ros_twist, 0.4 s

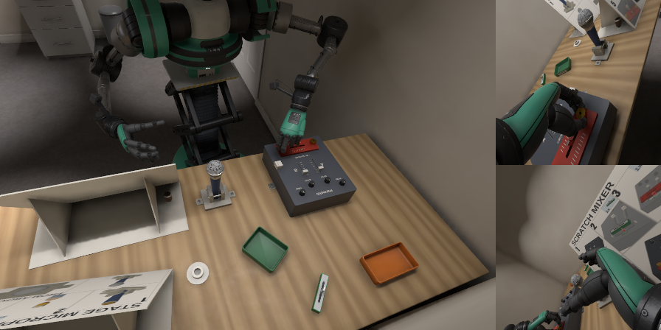R 393 -299 213, 45 88 16, 89 -46 1, 96, tips 15 -12 123, 21 106 124, 4 106 125, -13 107 122, -28 104 102. L 494 99 102, 1 0 -100, -66 75 -1, 17, tips 15 -30 124, 24 -62 125, 6 -62 125, -10 -42 57, -22 -41 51. Base. Camera 983 -368 744, -54 36 -76, 48 88 8

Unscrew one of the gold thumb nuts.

right_twist: {linear: {x: 0.000, y: 0.000, z: 0.000}, angular: {x: 0.00, y: 0.00, z: 0.00}}
right_gripper: {position: 0.096}
right_thumb: {thumb_x: 0.000, thumb_y: 0.000, thumb_z: 0.000}
right_index: {index_x: 0.000, index_y: 0.000, index_z: 0.000}
right_middle: {middle_x: 0.000, middle_y: 0.000, middle_z: 0.000}
right_ring: {ring_x: 0.000, ring_y: 0.000, ring_z: 0.000}
right_little: {little_x: 0.000, little_y: 0.000, little_z: 0.000}
left_twist: {linear: {x: -0.001, y: -0.004, z: 0.000}, angular: {x: -0.02, y: 0.01, z: 1.80}}
left_gripper: {position: 0.002}
left_thumb: {thumb_x: 0.000, thumb_y: 0.000, thumb_z: 0.000}
left_index: {index_x: 0.000, index_y: 0.000, index_z: 0.000}
left_middle: {middle_x: 0.000, middle_y: 0.000, middle_z: 0.000}
left_ring: {ring_x: -0.001, ring_y: -0.003, ring_z: -0.001}
left_little: {little_x: 0.000, little_y: 0.000, little_z: 0.000}
cmd_vel: {linear: {x: 0.000, y: 0.000}, angular: {z: 0.000}}
